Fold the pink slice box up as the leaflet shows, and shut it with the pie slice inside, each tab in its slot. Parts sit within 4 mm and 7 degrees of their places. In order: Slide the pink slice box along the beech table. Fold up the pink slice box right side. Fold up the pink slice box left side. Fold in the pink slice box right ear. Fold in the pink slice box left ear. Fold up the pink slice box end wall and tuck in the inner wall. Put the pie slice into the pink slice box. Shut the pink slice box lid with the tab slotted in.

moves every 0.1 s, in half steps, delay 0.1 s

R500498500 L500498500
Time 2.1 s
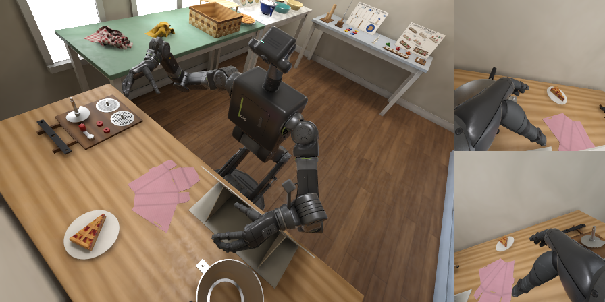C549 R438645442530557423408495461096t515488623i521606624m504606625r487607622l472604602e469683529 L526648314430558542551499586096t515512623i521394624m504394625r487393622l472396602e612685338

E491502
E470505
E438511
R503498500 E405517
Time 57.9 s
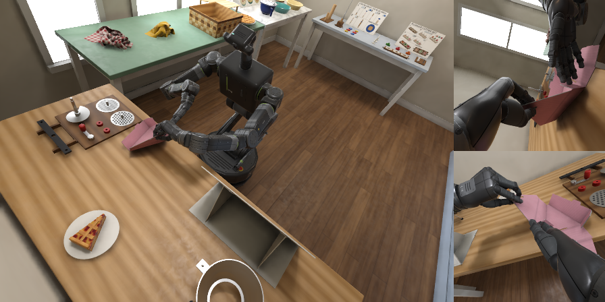C549 R482699448547560435413517453030t555604574i527643597m504654602r482645598l461618591e447713546 L455682418426568502542547422000t515460623i524450626m505451624r490457556l478458550e556688438

R516496534
R531496570499500501500m501500500e489506532 Lm500513492
R533498587500494506500
R522498584500488508500
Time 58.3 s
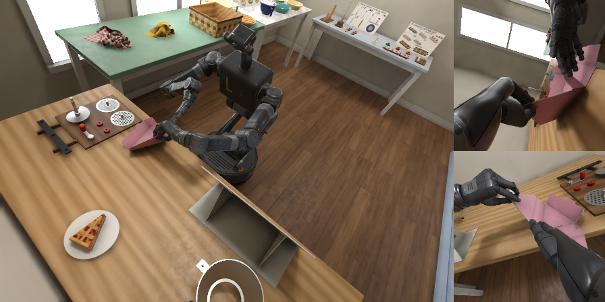C549 R485698456546559434413516453030t555604574i527643597m505654602r482645598l460620589e447713548 L455682418426568502542547422000t515460623i524450626m505450624r490457556l478458550e556688438

R505500575500482514500
R488500566498476518500
R477500560498472521500
R470500559498470521500 Li491526485
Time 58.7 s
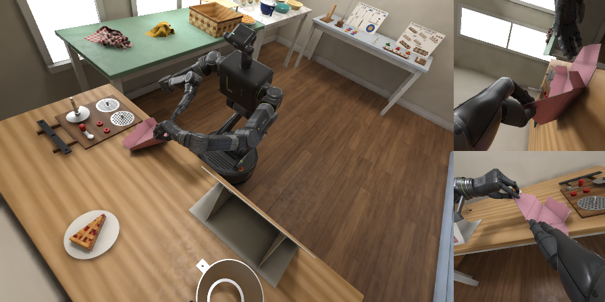C549 R485699470548564440419507442030t555604574i527643597m505654602r482645598l460620588e442713560 L455682418426568502541547422000t515460623i524450626m505450624r490457556l478458550e556688438

R466500557498470524500
R463500557498470524500
R460498557498470524500
R459498555497470523500e489454607
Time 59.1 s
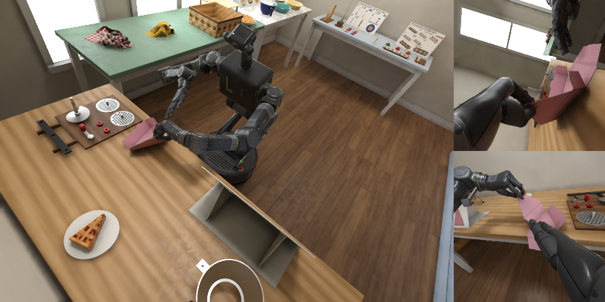C549 R478700482549571449432494427030t555604574i527643597m505654602r482645598l460620588e437709580 L455682418426568502541547422000t515460623i524450626m505450624r490457556l478458550e556688438

R456498553497470523500
R459496547498472521500
R474496530498482516500
hold
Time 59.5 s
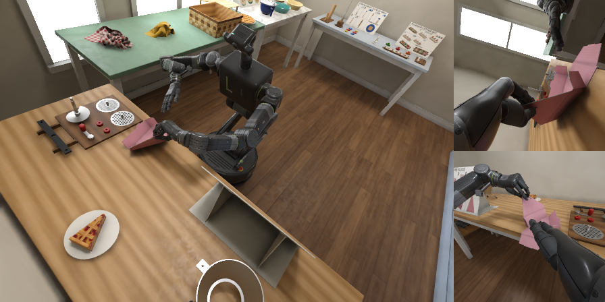C549 R470700492547577457449483415030t555604574i527643597m505654602r482645598l460621588e435700600 L455682419426568502542547422000t515460623i524450626m505450624r490457556l478458550e556688438

hold
R503498500
hold
Rt503498502i500499502m499499501
Rt519481512i499491510m500493507r501491508l500499500
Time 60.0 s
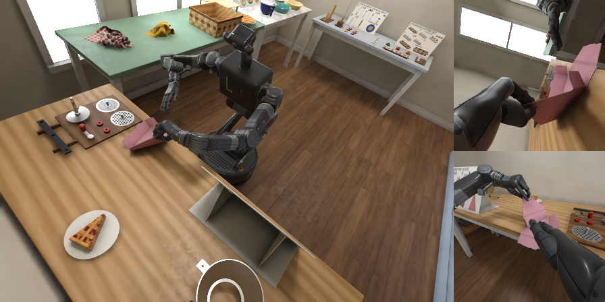C549 R469700492546578457451482415030t555604574i527643597m505654602r482645598l460621588e435698603 L455682418426568502542547422000t515460623i524450626m505450624r490457556l478458550e556688438

Rt521453530i498478520m501479516r502454523l502480513
Rt499425543i497469522m502464520r506411505l511440511
Rt456411539i498477515m501464515r507412465l517424481
R503498500t442430520i499484508m501475507r505446450l513446459
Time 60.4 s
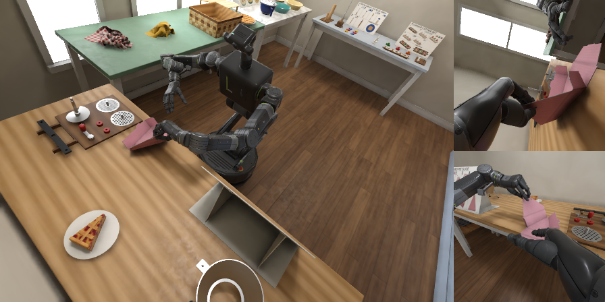C549 R469700492546578457451482415060t570545613i524615620m506624621r487572615l468576604e436698603 L455682418426568502542547422000t515460623i524450626m505450624r490457556l478458550e556688438

Rt460461504l510481462
Rt484482497r501498490l505498484
Rt492493497m500499500r500500494l502500495 Li491527484m500513493
R502502496496502504500t494506500i500495501m500494500l501500498 L503500500
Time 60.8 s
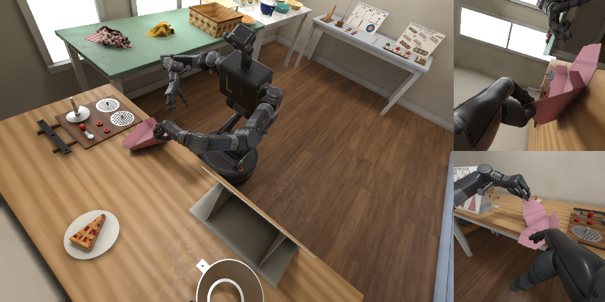C549 R469700492546578457451482415096t521490624i524606624m507607625r490540570l479539561e436698603 L455682418426568502542547422000t515460623i524450626m505450624r490457556l478458550e556688438

R503506489485506514500t495513501i500489501m500489500 L504500499
R503512483478508521500t498514501i500486500m500488500 L506502497
R503512480474510525500i500489500m500488500 L506502495
R503514480474510525500i500489500m500488500 L506504495501500501500
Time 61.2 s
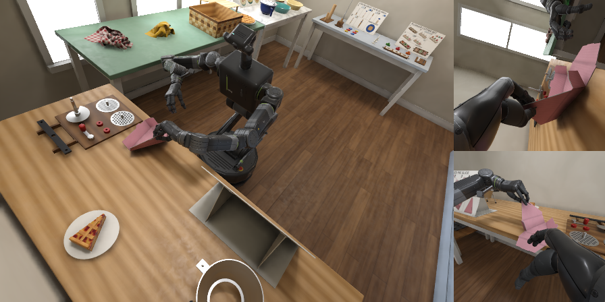C549 R469701490537577448450469419078t515501624i524592625m507595625r490540566l479539560e437701604 L456683418426568502542547422000t515461623i524450626m505451624r490457556l478458550e556688438

R503512480474510525500i500487500m500488500 L506502495
R503514480474510525500t500501498i500488500m500488500 L506502495
R503514480474510525500t500507500i500488500m500488500 L506502495500502500500
R503514480474510525500t500512500i500488500m500488500 L506502497
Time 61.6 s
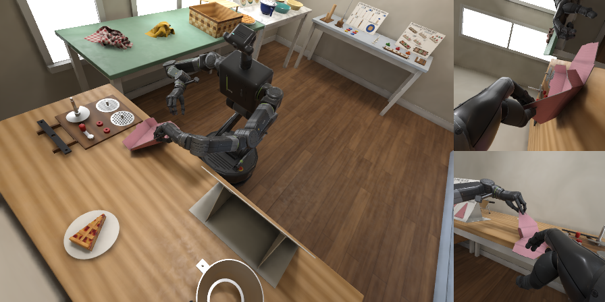C549 R468704486522572434451450429061t515504624i524579625m506581625r490540566l479539560e441711603 L456684417426567502541548423000t515461623i524450626m505451624r490457556l478458550e556688438

R500514483474510525500t500512500i500495500m500490500 L506502497501500501500
R498516486474510525500t500511500i500496500m500495500 L506502497
R496516490474510525500t500511500m500497500 L506504495
R495514491472510526500t500504499i500496499m500497499
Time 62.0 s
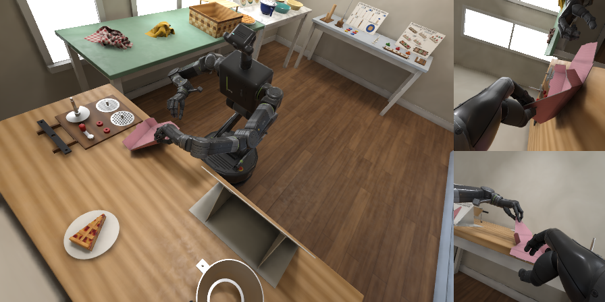C549 R467707481505560420458429444034t515519625i524569625m506568625r490540566l479539560e450724603 L457684416425567503541549423000t515461623i524450626m505451624r490457556l478458550e556688438

R493516496472510526500t501516496i499490498m499491497r500501498l500500498 L504500499
R492516497474510525500t500503500i500500501m500500501r500501500l500500499e585564508
R492516497474510525500t501509498i499497499m500497499r500500499e595562501
R490516493475510523500t500496502i500505501m500505502r500500501l500500501e602562489
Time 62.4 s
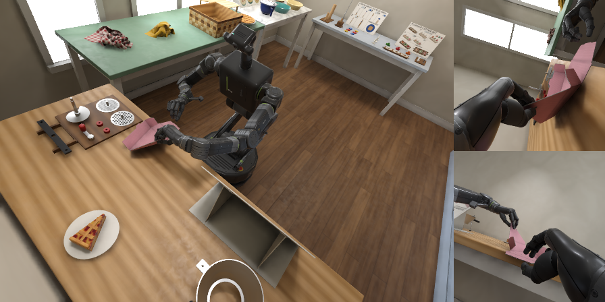C549 R465710480490544411468414461019t515530623i523564625m506564625r490540566l479539559e464737605 L457685415425567503541549423000t515461623i524450626m505451624r490457556l478458550e557688438

R485514490480508519500e602558477
R479512484484506515500i501504501e583546466 Li491528483m500511493
R477506478488504511500m500501500
R478502471493504507500
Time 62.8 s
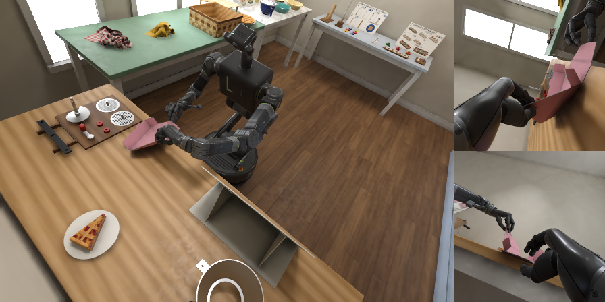C549 R461712477481530406478406474025t515527624i524567626m506567626r490540566l478539559e483748602 L457685415425567503541549423000t516461623i524450626m506451624r490457556l478458550e557688438

R481498466497502503500 Lt503461477m499510495
R487498463
R490498463
R492498471
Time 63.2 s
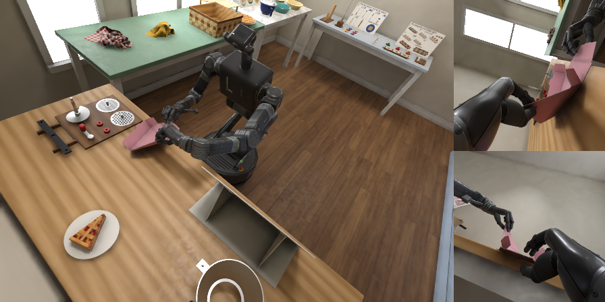C549 R458713470480528406480405476026t515527625i524567626m506567625r490540566l478539559e485750594 L457685415425567503541549423000t516461623i524450626m508451625r490457556l478458550e557688438

hold
R500496497
hold
hold
hold
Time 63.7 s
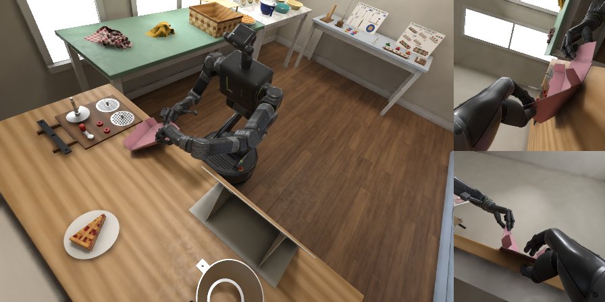C549 R457713467480528406480405476026t515527625i524567626m506567625r490540566l478539559e484750590 L457685415425566503541549423000t516461623i524450626m508451625r490457556l478458550e557688438

Rt500504500i500496500m500497500
Rt500506500i500494500m500495500
Rt500506500i500494500m500495500
Rt500505500i500494500m500495500
Rt500505500i500494500m500495500
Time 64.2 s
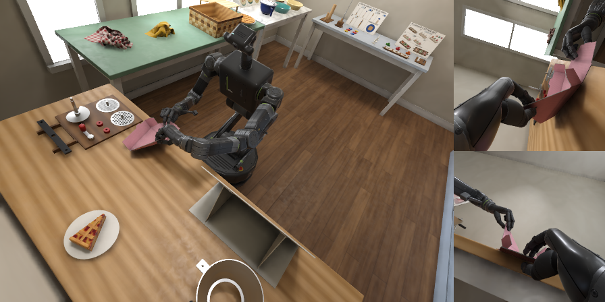C549 R457713467480528406480405476015t515532625i524561626m506562625r490540566l478539559e484750590 L457685415425567503541549423000t516461623i524450626m508451625r490457556l478458550e557688438

Rt500505500i500494500m500495500
Rt500505500i500494500m500495500
Rt500505500i500494500m500495500
R501496501501500499500t499505500m500494500
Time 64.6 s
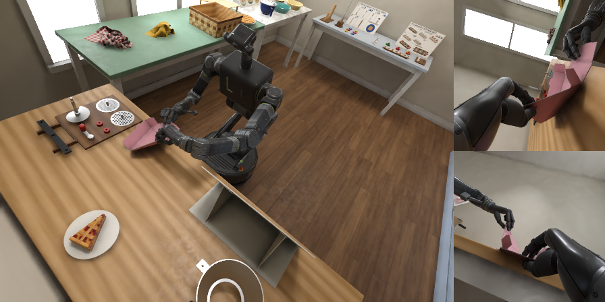C549 R457713467480528406480405476002t516538625i524554626m506557626r490540566l478539559e484750590 L457685415425567503541549423000t516461623i524450626m508451625r490457556l478458550e557688438

R501484499512500489500t500508497i498495498m500496498r500500499
R499472496523500481500t503525488i496487494m499489493r500500497l501500498
R497466494530500474500t506539477i495481490m499482488
R495468494533500471500t507541474i494478488m499481488r500500497l501501497 Lt504461477m497511493
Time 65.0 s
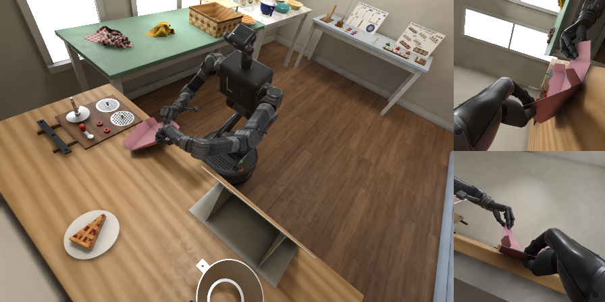C549 R457710466483538409472410467000t515541624i523552626m506554625r490540564l479539558e471745591 L457685415425566503541549423000t516461623i524450626m508451625r490457556l478458550e557688438

R495470494533500471500i494477488m499481488r500500497
R492468491533500474500r500500497l501500498
R490466487533500474500r500500497l500500498
R488464484533500474500r500500497l500500498e438422449
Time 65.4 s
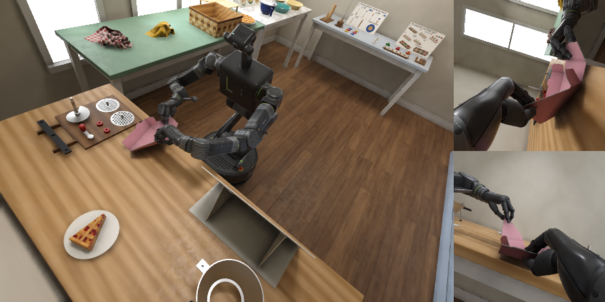C549 R456705465491557419457424451000t515542623i524552626m506553625r490540562l479540556e451729586 L457685415425567503541549423000t515461623i524450626m504451624r490457556l478458550e557688438

R485464481533500471500e448424445
R482466481533498471500r500501497l500501498e458430444
R481470477533498471500
R479472475532500473500
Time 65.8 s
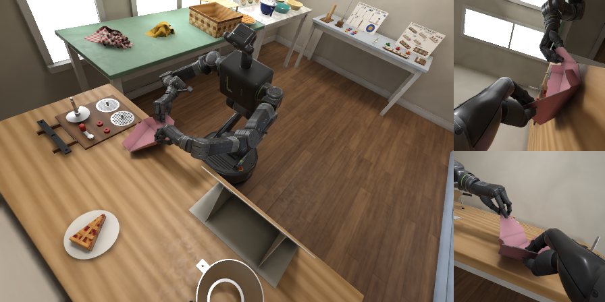C549 R452699462505577436444449435000t516542623i524552626m507553625r490541558l478540553e440715576 L457685415425567503541549423000t515461623i524450626m504451624r490457556l478458550e557688438

R480476473532500473500r500501499l500501498
R478480471532500473500
R477484470532500473500
R478488471530500474500r499501499
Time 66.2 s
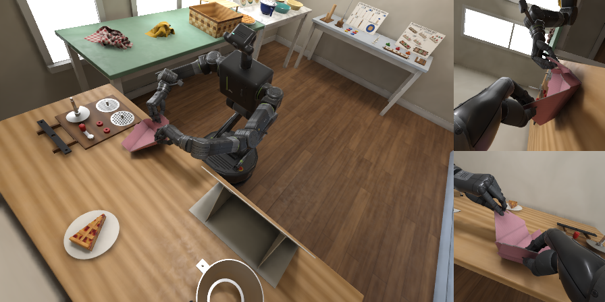C549 R448696457521586454437476427000t516542623i524552626m507553624r490542557l478542551e437705563 L457685415425567503541549423000t515461623i524450626m504451624r490457556l478458550e557688438

R486492483520498484500
R496496493
R500498500
hold
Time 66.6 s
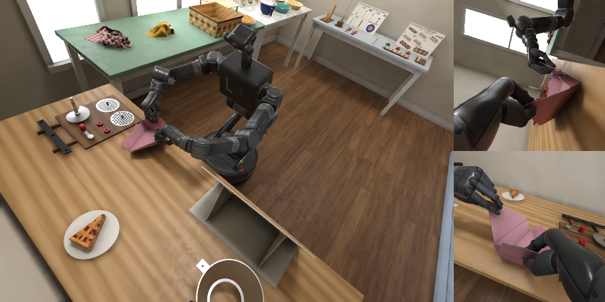C549 R446695454530589465436491424000t516542623i524552626m507553624r490542556l478542551e437699555 L457685415425567503541549423000t515461623i524450626m504451624r490457556l478458550e557688438

Lm501510495
R503498500
R506498500 L506498503 B501500499
R510498502 L510498505i491529482m502511493 B503499499
R513498502 L514500503500500500500 B505499498
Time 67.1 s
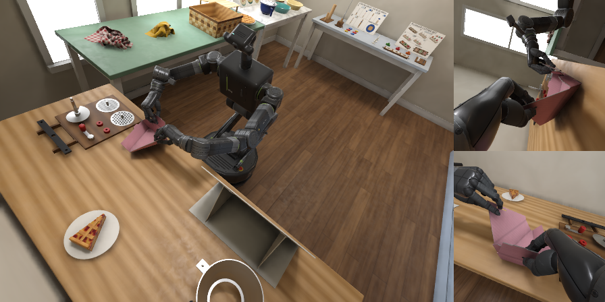C549 R446695454529589464435491424000t516542623i524552626m507553624r490542556l478542551e437699555 L457685415425567503541549423000t515461623i524450626m502451624r490457556l478458550e557689438

R515498505 L518500505t504462477m501510494 B506498497
R518500505500498500500 L522500506m498508496 B507498497
R522498506 L525500509500498500500 B509498496
R525498506 L528500509 B510498495
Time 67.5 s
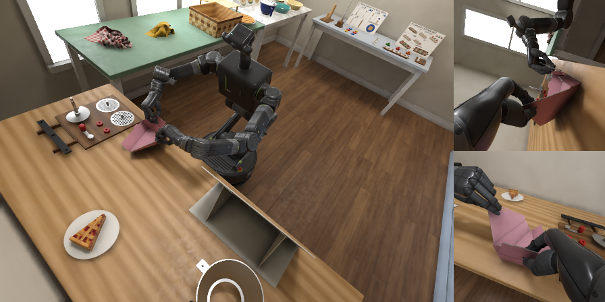C549 R446695454529589464435491424000t516542623i524552626m507553624r490542556l478542551e435699555 L457684415425567503540549423000t516461623i524450625m508451624r490457556l478458550e557691436

R530498505500498500500 L532500508m500510494 B511497495
R532498507500496500500 L534500509500498500500e535518491 B512497495
R532498507 L535500510 B513497495
R538498507500496500500 L541500510m498508495 B514496494
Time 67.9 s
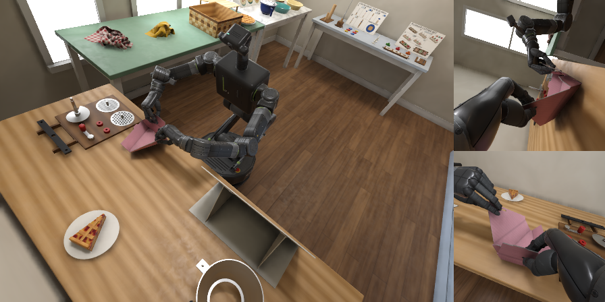C549 R446695454529589464435491424000t516542623i524552626m507553624r490542556l478542551e431700553 L457684415425566503541550423000t515461623i523450626m508451624r490457556l478458550e558696431

R538498507t506539476i493476487m498482489r500501500 L544500510500498500500 B515496493
R538500510501496499500 L542500511 B515496493
R540498508 L545500511499498499500 B516496493
R541498509500496500500 L547500512499498499500 B516496493
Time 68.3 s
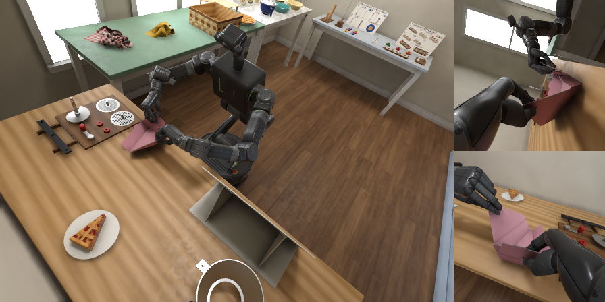C549 R446695454529589464435491424000t516542623i524552626m506553625r490543556l478542551e427701551 L457684415425566504541550423000t515461623i524450626m508450624r490457556l478458550e558700426

R541498509e500500494 L546500513500498500500 B516496493
R541498509500496500500 L546500513500498500500 B516496493
R543498510 L546500513500498500500 B517496492
R541498508500496500500 L546500513 B517496492
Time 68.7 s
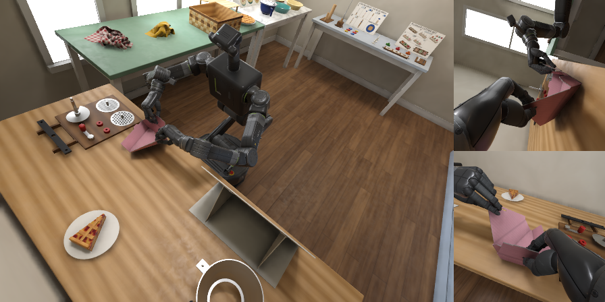C549 R446695454529589464435491424000t515542623i523552626m506553625r490543556l478542551e421701549 L457685415425566503541550423000t515461623i524450626m508450624r490457556l478458550e559705421

R540498510 L546500512500498500500 B516496493
R539498508500496500500 L543500512 B515496494
R540498509 L543498512499498499500e542504498 B515496493
R536500508 L539498511499498499500e542502498 B514496493
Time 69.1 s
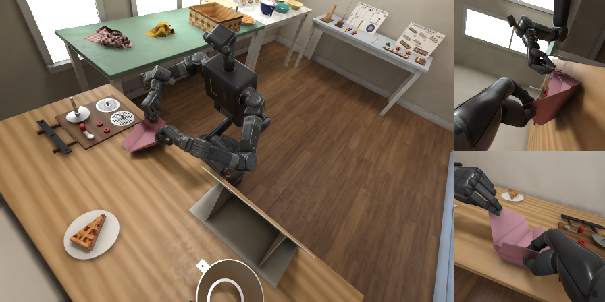C549 R446694454529589464435491424000t515542623i523552626m506553625r490543556l478542551e416701546 L457685415425566504540550423000t515461623i524450626m508450624r490457556l478458550e558707417

R533500508500498500500 L536500511 B513496494
R530498508501496498500 L535500509500498500500 B512497495
R528498508 L532500509 B511497495
R526498507500498500500 L529500509 B510498496
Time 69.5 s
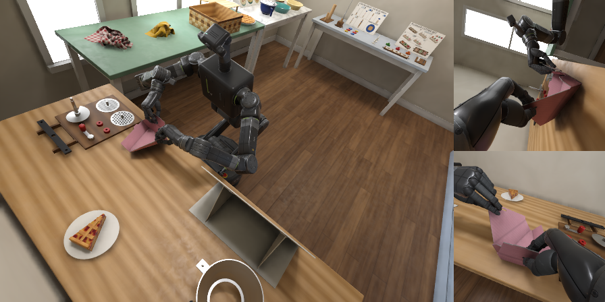C549 R446695454529589464435491424000t515542623i523552626m506553625r490543556l478542551e412702543 L457685415425566504541550423000t515461623i524450626m508450624r490457556l478458550e559708414

R523498507t506538476i493475486 L525498511 B509498496
R519498506500498500500 L520498507498500499500 B508498497
R515498504 L518500507 B506498497
R512498505 L513500506m497510495 B504499498
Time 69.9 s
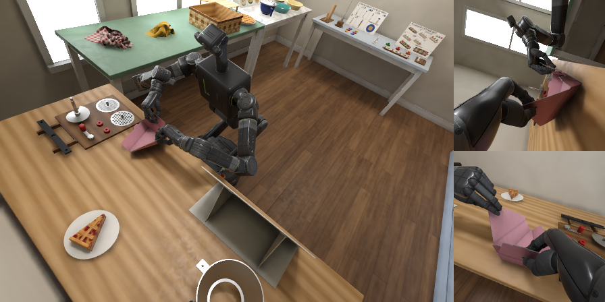C549 R446695454529589464435491425000t515542623i524552626m506553624r490543556l478542551e409702540 L457685415425566504540550423000t515461623i524450626m508450624r490457556l478458550e559709412

L509500505499500502500 B503499499
R506498502
hold
L500498503
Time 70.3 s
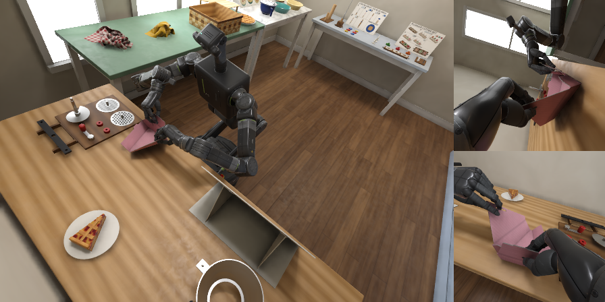C549 R446695454529589464435491425000t515542623i524552626m506553624r490543556l478542551e408702540 L457685415425566504540550423000t515461623i523450626m503451624r490457556l478458550e559709411

hold
hold
R494500495507500495500 L500498503500500500500
R489504488515500489500
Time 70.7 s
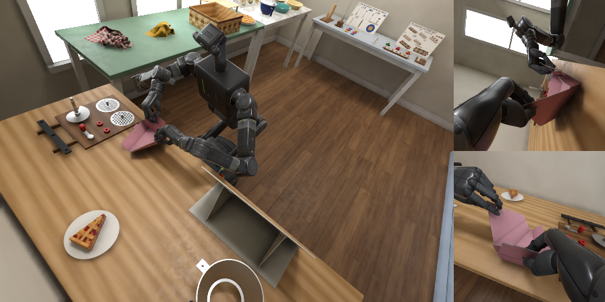C549 R446695454529589465435492425000t515542623i524552626m506553624r490543556l478542551e408702539 L457685415425566504540550423000t515461623i523450626m503451624r490457556l478458550e559709411

R486506483518500484500
R488506483517500486500
R492504488512500492500
R499504494
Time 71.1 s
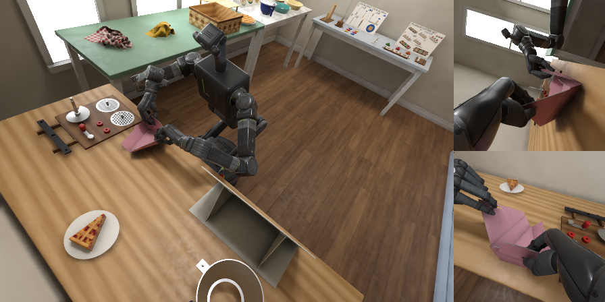C549 R443695452537589475434506425000t515542623i524552626m506553624r490543556l478542551e408700536 L457684416425566504540550424000t515461623i523450626m503451624r490457556l478458550e559709411

hold
hold
R504504501500498500500 Lt501479492i496516493m502506497
Lt501500500i500501500m500501500
Lt500501500i501499500m499499500
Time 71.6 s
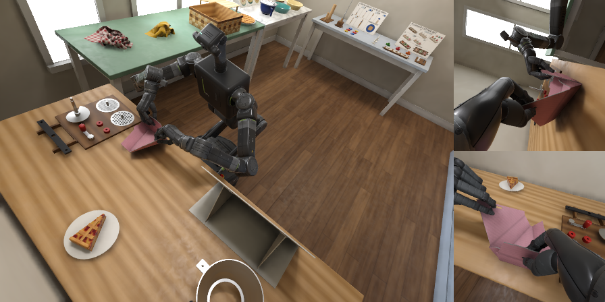C549 R443695451538589476435508425000t515542623i524552626m506553624r490543556l478542551e409699535 L457684416425566504540550423000t514461624i522449626m504451625r490457556l478458550e559709411

R503504500 L499500502t500501499i502498500m499498499
Lt500501500m499497500
Rm499483490 Lt500501499i500497499m499496500r500500501
Lt501508500i500486500m500490501r500502504l500501504
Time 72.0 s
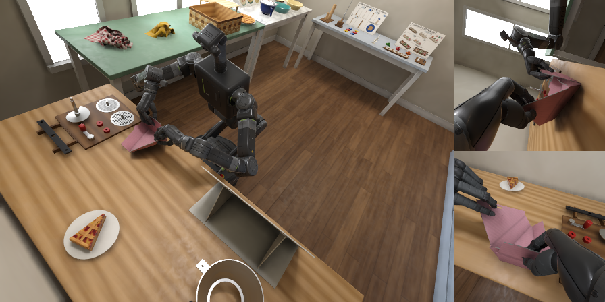C549 R443695451538589476435508425000t516542623i524552626m506553624r490543556l478542551e409699535 L457685416425566504540550423002t514464624i524447626m502448624r490457556l478458550e559710411

Lt501514500i500482500m500485501r500501503l500501503
Lt500517501i500482500m502482501r500502506l501502505
Lt500517501i500484500m502481500l500500503
Lt500517501i500484500m503481500r500500504l500500503
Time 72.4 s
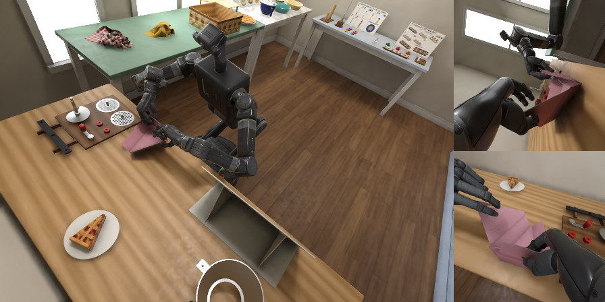C549 R443695451538589476435508425000t515542623i524552626m505553625r490543556l478542551e409699535 L457685416425566504540550423035t515479624i524428625m503430626r490459561l478460555e559709411

Lt500517500i500483500m503482500r500500502l500500503
Lt500518500i500483500m502482500r500500502l501500502
Lt500518499i500483500m501483500r500500502
Li500488500m500487500r500500502l501500501
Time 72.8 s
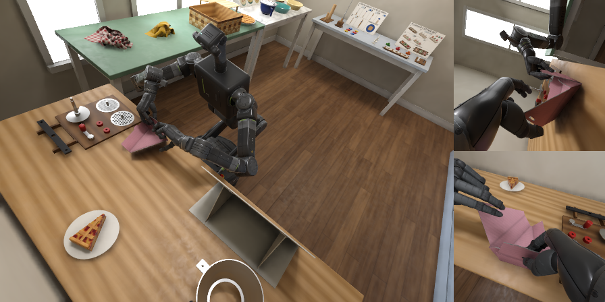C549 R443695451538589476435508424000t515542623i524552626m505553625r490543556l478542551e409699535 L457685415425566504540550423081t515502625i524406626m506407626r490459565l478460558e559709411

Lt500504499
Ll500501501
hold
hold
Ri492475485
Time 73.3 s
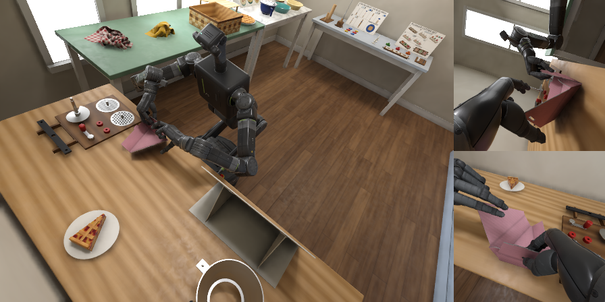C549 R443695451538589476435508424000t515542623i524552626m505553625r490543556l478542551e409699535 L457685415425566504540550423096t515509624i524397625m506397626r490460566l478461560e559709411

L497496497
L491494489
L484492484
L481492482501500498500
L477496486505500494500
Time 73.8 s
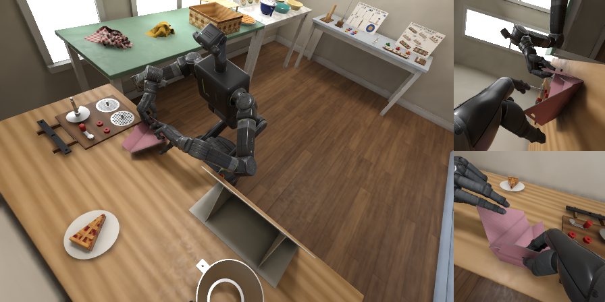C549 R443695451538589476435507424000t515542623i524552625m505553625r490543556l478542551e409699535 L456684413425566504540550423096t515509624i524397625m506397626r490460566l478461560e557709411

L475502492512500489500
L472508503517502483500
L470512508522502480500
L467512511524502478500
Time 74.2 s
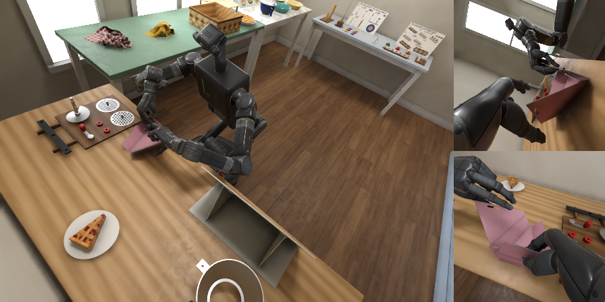C549 R443695451538589476435508424000t515542623i524552625m505553625r490543556l478542551e409699535 L451685412430571509543552427096t515509624i524397625m506397626r490460566l478461560e551707410

L466514513525502476500
L466514513525502476500
L467516511525502476500
L467516511523502475500
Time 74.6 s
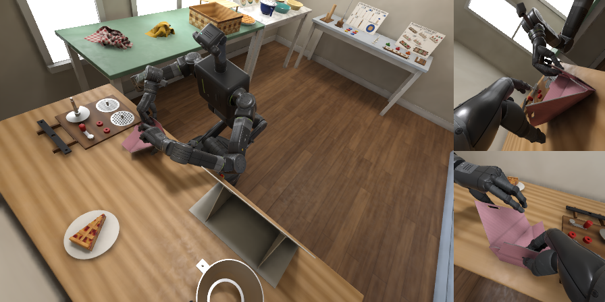C549 R443695451538589476435508424000t515542623i524552625m505553625r490543556l478542551e409699535 L445688414442578523551557435096t515509624i524397625m506397626r490460566l478461560e542704410

L466516513523502475500
L466516513523502475500
L467518511524500478500
L467514511518500481500
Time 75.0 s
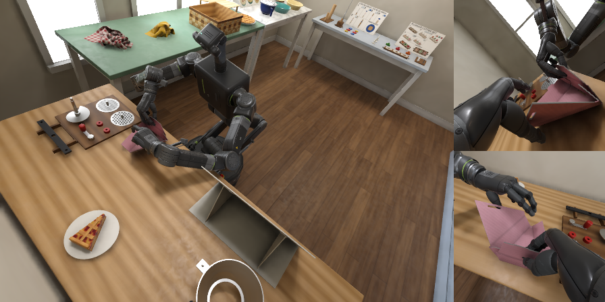C549 R443695451538589476435508424000t515542623i524552625m505553625r490543556l478542551e409699535 L438692417456582538560558444096t515509624i524397625m506397626r490460566l478461560e533702411

L466514513510500485500
L466510513503500487500
L467510514496500489500t501501500
Rt506538477i492474485m499483491 L470510514490500487500
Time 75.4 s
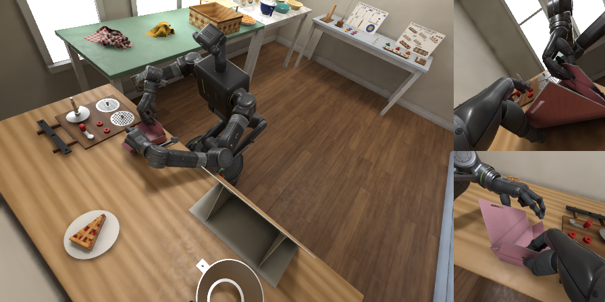C549 R443695451538589476435508424000t515542623i524552625m505553625r490543556l478542551e409699535 L432695419466582545566555449096t515509624i524397625m506397626r490460566l478461560e525700413

L473510514486500483500
L477512512482500477500
L478514513479500475500t500499500e466456506
L483516512478500474500
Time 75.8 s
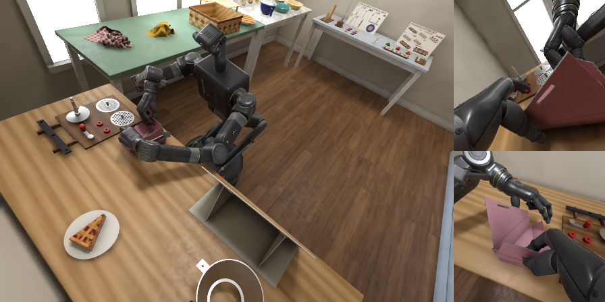C549 R443695451538589476435508424000t516542623i524552625m508553625r490543556l478542551e409699535 L426698421476589539572543445096t515510624i524397625m506397626r490460566l478461560e519694415

L485516511476500472500
L488520511477498471500
L487520513479498472500t500499499
L492516509484500479500t500498500
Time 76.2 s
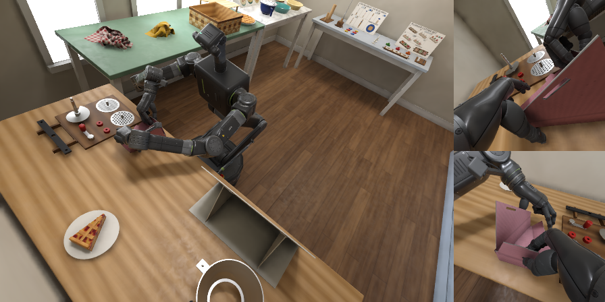C549 R443695451538589476435508424000t516542624i524552625m508553625r490543556l478542551e409699535 L424702423494597525578520440096t516509624i524397625m506397626r490460566l478461560e512686417

L496506505489500488500t500497500
Lt500496501
hold
hold
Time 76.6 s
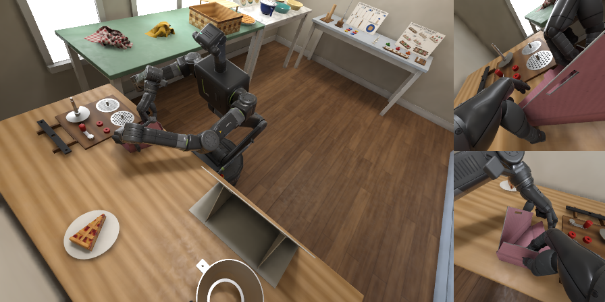C549 R443695451538589476435508424000t516542624i524552625m508553625r490543556l478542551e409699535 L423705423504598517579507440094t516506624i524397625m506397626r490460566l478461560e508682419

hold
Lt499500500
Lt500501500
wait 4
Rm497483489
hold
hold
R502504501
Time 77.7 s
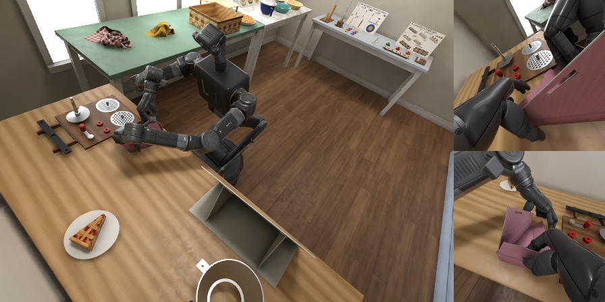C549 R443695451538589476435508424000t516542624i524552625m506553625r490543556l478542551e409699535 L423705423504598517579507440094t515506624i524397625m506397626r490460566l478461560e508683419

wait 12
Lt503499501i497504500m498509499
Lt505499500i498513502m498519500
Li499519503m498516501
Lt502499500i502520502m499516500
Lt503484500i501520500m499516499
